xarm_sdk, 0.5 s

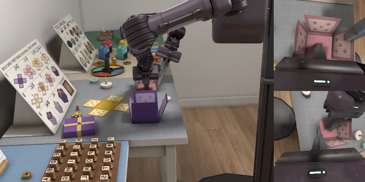R 373 -105 64, 27 42 -87, 89 23 39, 0. L 435 -58 23, 14 -55 -82, -97 -25 0, 0. Base. Camera 43 1320 568, 28 -88 -37, -96 -28 -6
right.set_servo_cartesian([372.8, -105.5, 64.2, 155.7, -17.9, 112.5])
right.set_gripper_position(3)
left.set_servo_cartesian([434.9, -58.2, 22.9, -180.0, -35.0, -75.5])
left.set_gripper_position(0)
base.move(0.0, 0.0, 0.0)

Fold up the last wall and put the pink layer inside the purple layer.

right.set_servo_cartesian([373.0, -104.6, 64.6, 155.6, -18.1, 112.8])
left.set_servo_cartesian([428.3, -34.2, 46.6, -179.8, -33.8, -75.5])
base.move(0.1, -0.1, 0.0)
